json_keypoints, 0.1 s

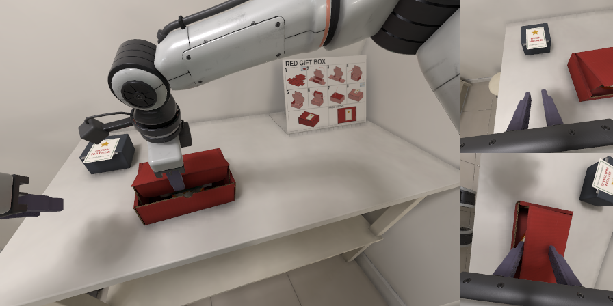R 472 19 108, 32 1 -95, 95 3 33, 59. L 429 259 128, 56 2 -83, 3 -100 -1, 26. Base. Head -16 39. Camera 152 -24 411, 75 -22 -63, -28 -96 0
{"right": {"points": [432.8, 17.0, 221.5, 434.4, 17.3, 95.2, 509.1, 19.8, 120.9]}, "left": {"points": [360.9, 256.9, 226.9, 429.2, 236.6, 127.7, 427.9, 282.3, 128.0]}, "base": [0.0, 0.0, 0.000], "head": [-0.281, 0.681]}

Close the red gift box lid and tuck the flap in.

{"right": {"points": [455.2, 17.2, 222.9, 417.7, 16.3, 96.4, 526.4, 19.0, 111.9]}, "left": {"points": [369.5, 252.4, 221.1, 439.5, 236.1, 122.3, 442.3, 281.4, 127.4]}, "base": [0.0, 0.1, 0.000]}
